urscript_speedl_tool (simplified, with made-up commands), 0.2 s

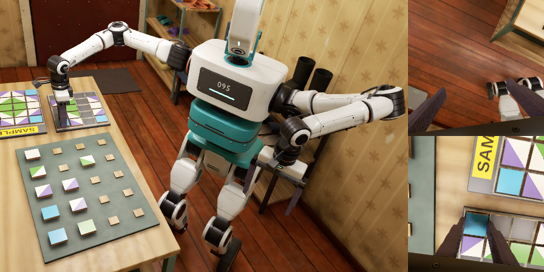R -432 937 1204, 0 100 0, -45 0 89, 45. L 325 755 728, 0 100 0, -87 0 49, 128. Base. Camera 971, 11 60 79, 98 -17 0

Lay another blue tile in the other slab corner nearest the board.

right: speedl(in_tool([0.000, 0.002, 0.019, 0.00, 0.00, 0.00]), a=5)
right: rq_move(136)
left: speedl(in_tool([0.000, 0.000, 0.000, 0.00, 0.00, 0.00]), a=5)
left: rq_move(0)
set_base([0.000, 0.000, 0.00])
